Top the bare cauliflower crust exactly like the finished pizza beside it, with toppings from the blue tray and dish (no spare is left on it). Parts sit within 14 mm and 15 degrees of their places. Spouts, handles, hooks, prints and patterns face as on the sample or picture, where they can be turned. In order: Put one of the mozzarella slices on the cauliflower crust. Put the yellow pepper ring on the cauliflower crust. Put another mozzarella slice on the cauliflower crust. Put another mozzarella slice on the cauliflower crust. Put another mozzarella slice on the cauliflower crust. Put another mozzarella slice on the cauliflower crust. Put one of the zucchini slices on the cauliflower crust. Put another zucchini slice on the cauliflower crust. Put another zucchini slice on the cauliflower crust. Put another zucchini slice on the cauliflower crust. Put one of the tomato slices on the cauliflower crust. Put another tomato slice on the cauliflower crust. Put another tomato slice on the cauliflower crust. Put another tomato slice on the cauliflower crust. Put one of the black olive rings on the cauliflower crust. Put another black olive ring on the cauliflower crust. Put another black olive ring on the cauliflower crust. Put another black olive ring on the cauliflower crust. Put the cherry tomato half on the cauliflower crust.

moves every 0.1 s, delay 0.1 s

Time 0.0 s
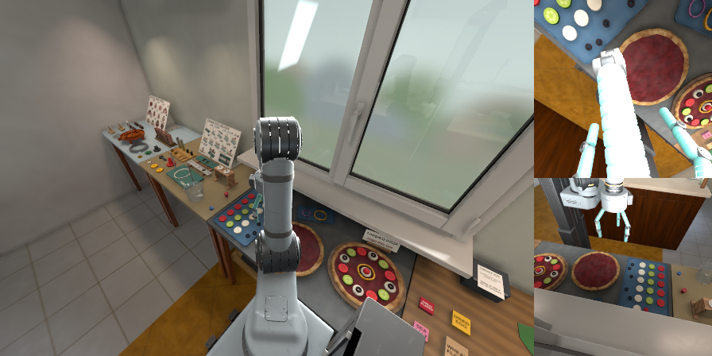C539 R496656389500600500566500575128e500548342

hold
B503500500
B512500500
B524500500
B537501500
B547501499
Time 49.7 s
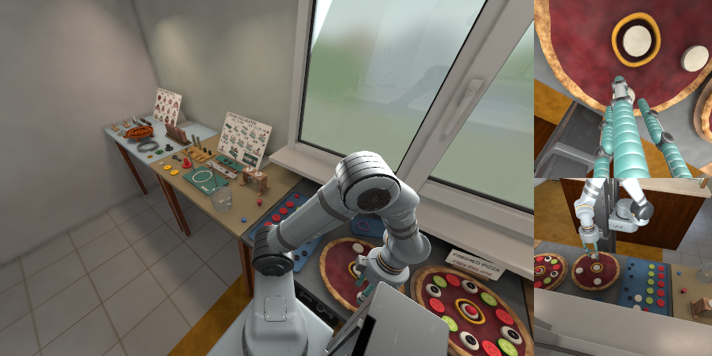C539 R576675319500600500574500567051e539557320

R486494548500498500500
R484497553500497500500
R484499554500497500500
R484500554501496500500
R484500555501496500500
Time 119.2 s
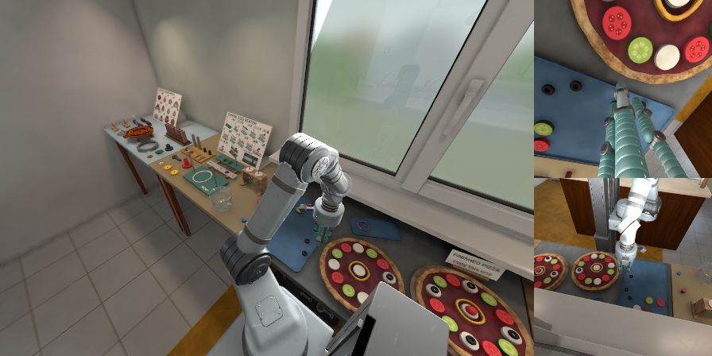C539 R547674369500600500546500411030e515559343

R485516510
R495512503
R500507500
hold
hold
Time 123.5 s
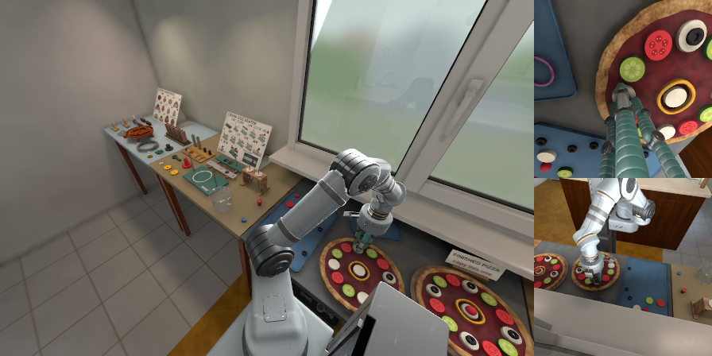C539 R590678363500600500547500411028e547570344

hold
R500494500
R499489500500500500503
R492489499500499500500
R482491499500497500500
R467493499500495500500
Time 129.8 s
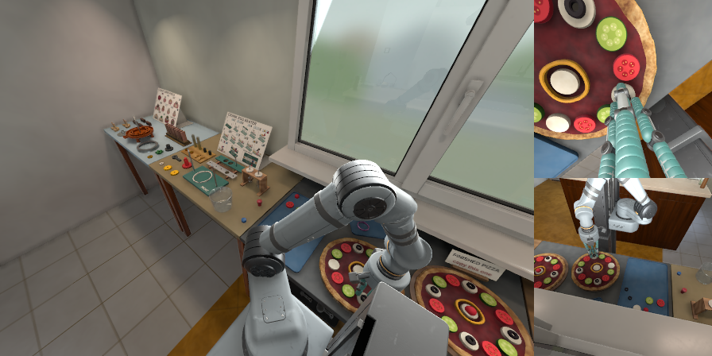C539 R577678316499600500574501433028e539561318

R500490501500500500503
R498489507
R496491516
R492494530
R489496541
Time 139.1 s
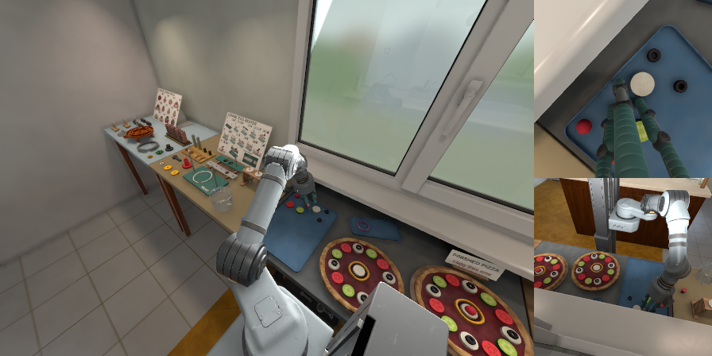C539 R551684429533594511571483432043e506584375

R500500499
hold
hold
R499500500500500500488
hold
hold
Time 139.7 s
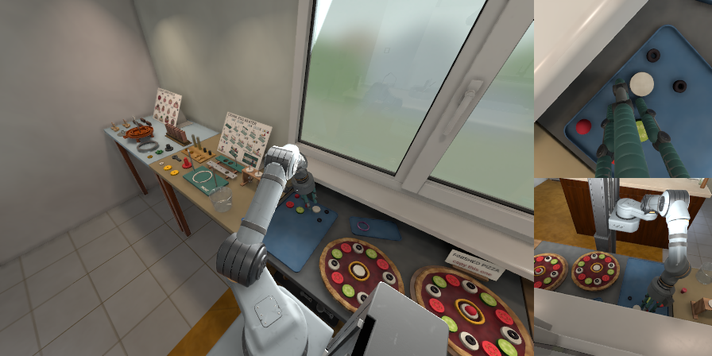C539 R551684428533594511571483432042e506584374

hold
hold
hold
R500497500
R498492499
R497489499
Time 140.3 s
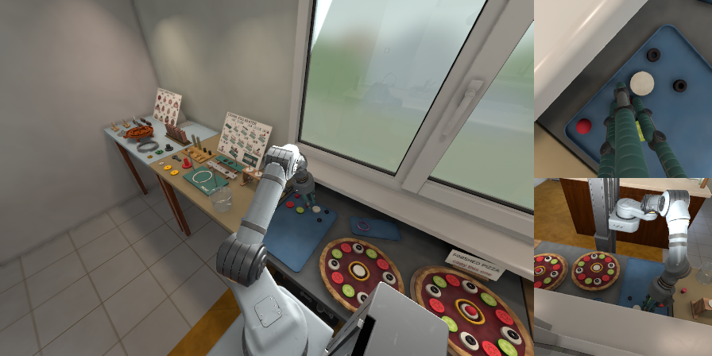C539 R551683428533594511571483432031e506584374

R496487499
R497490499
R498495499
hold
hold
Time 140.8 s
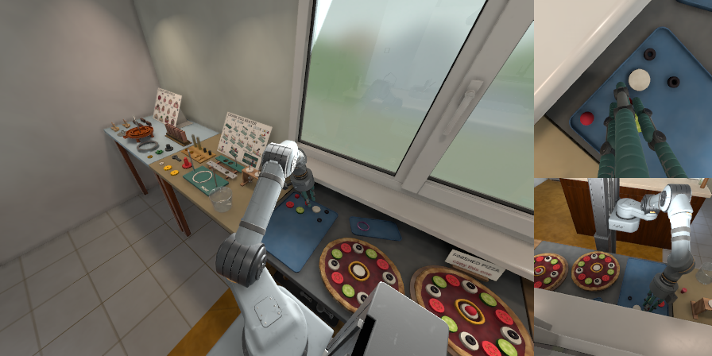C539 R549678428533594511571483432031e504580373

hold
R499494500
R497487497
R500485487
R506487475
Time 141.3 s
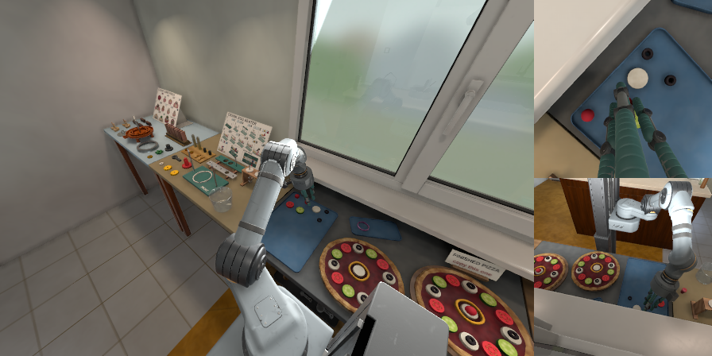C539 R548675426533594511571483432031e503578371

R514490462500501500500
R519494452500502500500
R521498447499503500500
R522499446499503500500
R523500447499503500500
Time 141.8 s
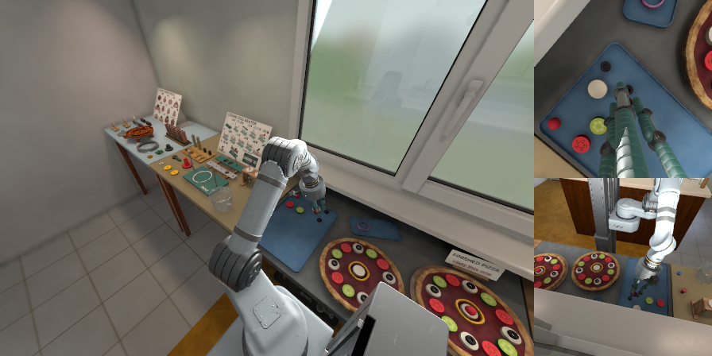C539 R557671403534594511569483430031e505568358

R523500447499503500500
R522500447499503500500
R522500447499503500500
R523501446499504500500
R524501446499504500500
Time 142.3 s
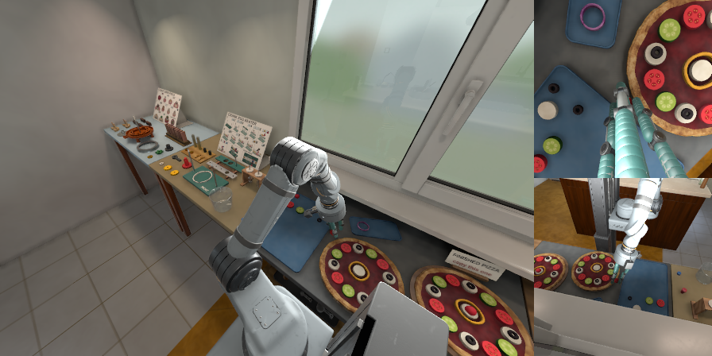C539 R569671375535593509566483426031e511561344

R523500447499503500500e513495476
R522500448499502500500
R520501452500502500500
R518502457500502500500
R514503468499502500500
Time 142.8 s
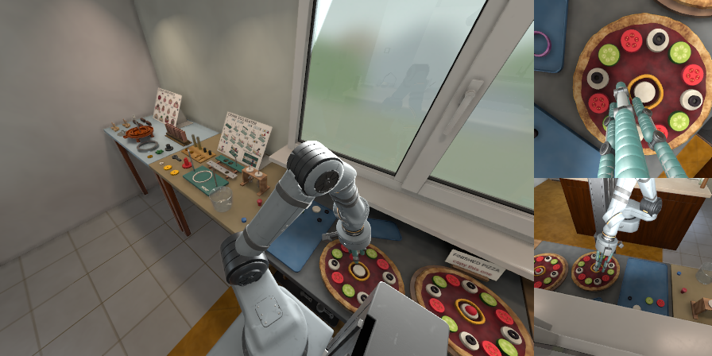C539 R581671348535593507562483423031e519558331

R509504479
R504507490
R502510497
R500508500
R500504500500500500506
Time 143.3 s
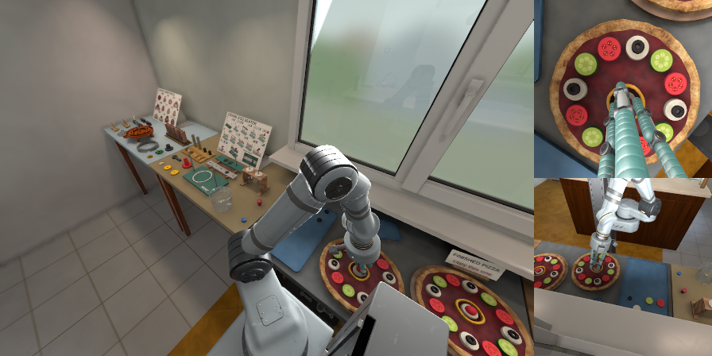C539 R584675340535593506561482423031e525558328

R500502499
hold
hold
R500500500
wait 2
R500494500
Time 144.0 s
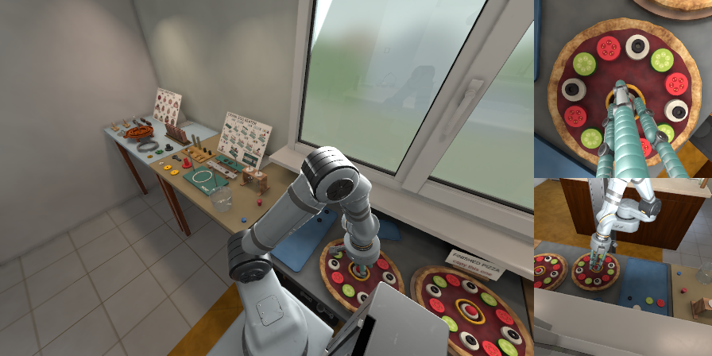C539 R584676340535593506561482423037e526559328

R500485500500500500540
R500471500500500502540
R498459500499500505540
R494452501499500508540
R489452501498500511540
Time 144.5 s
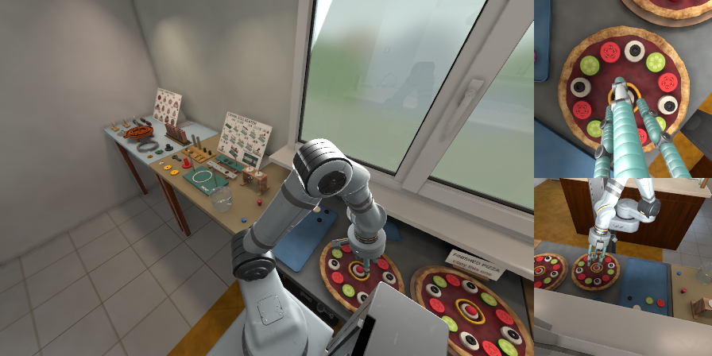C539 R584665340532594506561484423052e520553327

R481463500498500513540
R474476500497500514500
R470488501497500514500
R471497501498500513500
R478500500499500511500
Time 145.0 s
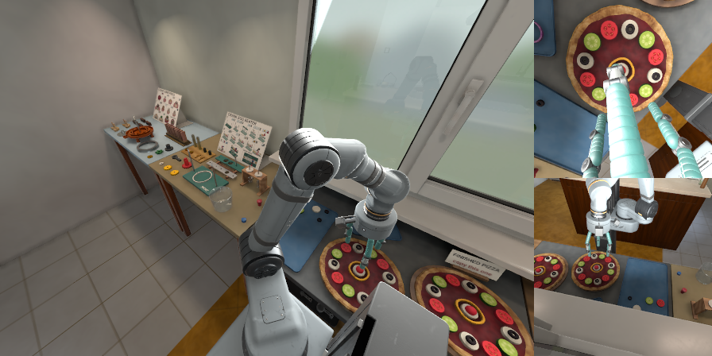C539 R573648340511599502564494423096e514549326

R486500499499500507500
R493500500499500504500
hold
R500501500
hold
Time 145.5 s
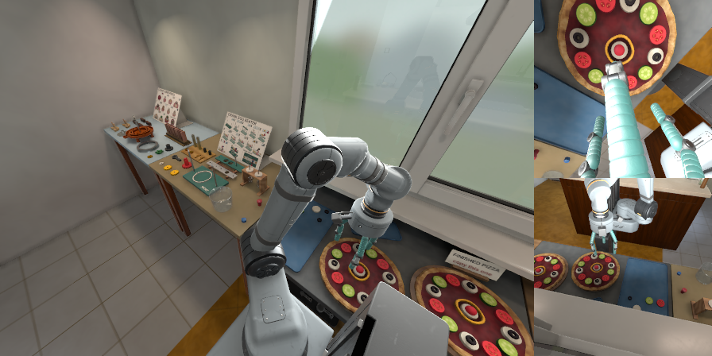C539 R566648340500600500564500423100e515549327

hold
hold
hold
hold
hold
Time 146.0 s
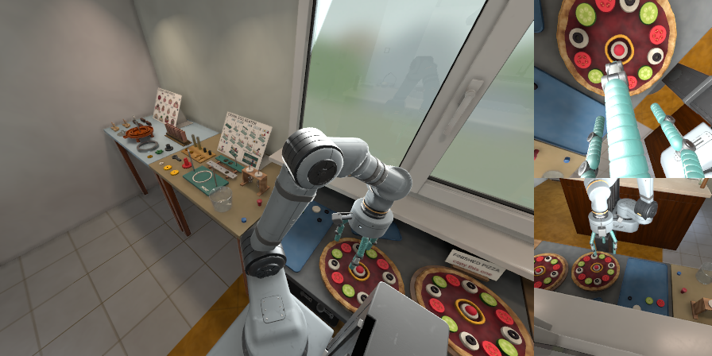C539 R566648340499600500564501423100e515549327

hold
hold
hold
hold
hold
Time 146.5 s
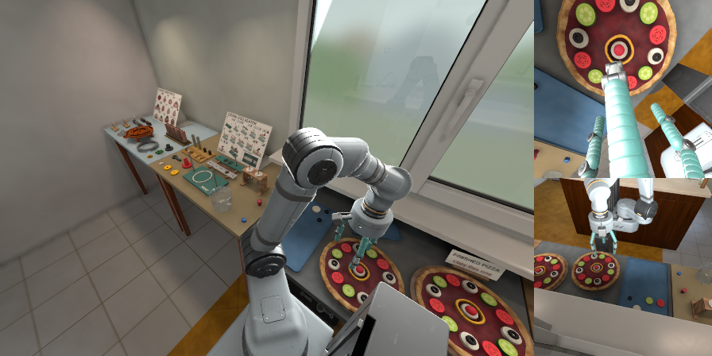C539 R566648340499600500564500423100e515549327

done
